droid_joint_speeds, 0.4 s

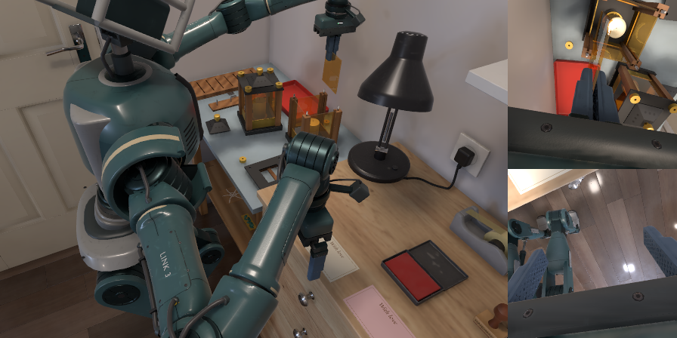R joints 112 92 -87 135 -72 108 -134, 269 -349 1033, 0 -1 -100, 0 -100 1, 110. L joints 101 23 -78 47 86 -109 -65, 604 236 1083, 0 0 -100, -100 -2 0, 2. Torso joints 363. Base. Camera 64 -730 1597, 22 71 -67, 95 -30 0

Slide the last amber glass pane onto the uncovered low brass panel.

[0.00, 0.00, 0.00, 0.00, 0.00, 0.00, 0.00, 0.00, -0.08, -0.06, 0.01, 0.01, -0.03, 0.07, -0.01, 1.00, 0.000, 0.000, 0.000, 0.000]
